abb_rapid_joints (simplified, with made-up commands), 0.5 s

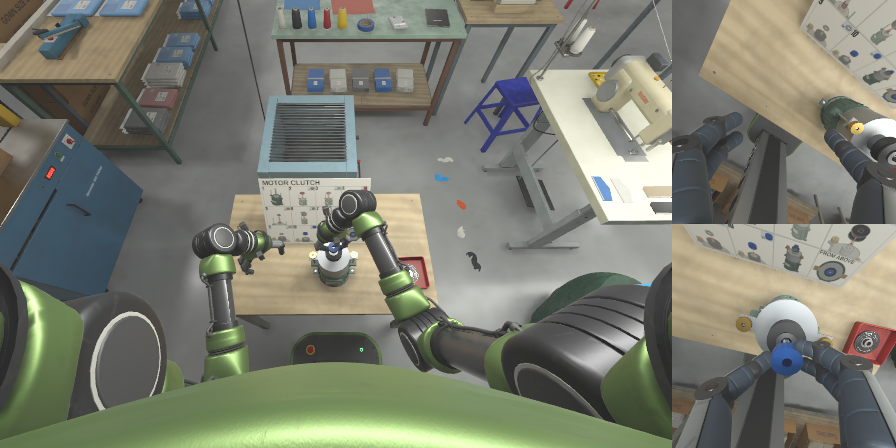R joints -24 4 97 40 -96 100, 428 12 1012, 0 0 -100, 35 -94 0, 22, tips 0 -19 145, 12 19 146, -12 23 147. L joints 13 -17 120 38 -89 112, 378 219 1026, 0 0 -100, 51 -86 0, 89, tips 0 54 145, 12 -53 146, -12 -53 146. Torso joints 839. Base. Head 0 63. Camera 96 1 1824, 45 0 -89, 0 -100 0
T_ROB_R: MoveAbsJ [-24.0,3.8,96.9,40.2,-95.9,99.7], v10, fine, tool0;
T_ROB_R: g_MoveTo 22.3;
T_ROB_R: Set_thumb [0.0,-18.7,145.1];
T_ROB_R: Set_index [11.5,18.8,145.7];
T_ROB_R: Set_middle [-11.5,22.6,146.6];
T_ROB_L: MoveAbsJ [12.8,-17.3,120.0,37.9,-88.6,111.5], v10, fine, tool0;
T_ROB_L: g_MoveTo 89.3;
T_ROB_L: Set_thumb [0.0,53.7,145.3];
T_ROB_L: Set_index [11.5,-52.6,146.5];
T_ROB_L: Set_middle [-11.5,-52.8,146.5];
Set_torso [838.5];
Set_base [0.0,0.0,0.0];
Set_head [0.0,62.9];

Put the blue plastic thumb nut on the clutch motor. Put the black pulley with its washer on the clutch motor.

T_ROB_R: MoveAbsJ [-23.9,4.2,94.8,40.1,-94.6,98.4], v20, fine, tool0;
T_ROB_R: g_MoveTo 7.3;
T_ROB_R: Set_thumb [0.0,-0.3,137.8];
T_ROB_R: Set_index [11.5,2.3,139.1];
T_ROB_R: Set_middle [-11.5,3.0,139.7];
T_ROB_L: MoveAbsJ [12.8,-17.4,120.0,37.9,-88.6,111.6], v10, fine, tool0;
T_ROB_L: g_MoveTo 89.4;
T_ROB_L: Set_thumb [0.0,54.0,145.1];
T_ROB_L: Set_index [11.5,-52.4,146.4];
T_ROB_L: Set_middle [-11.5,-52.6,146.4];
Set_base [-0.1,-0.1,0.0];
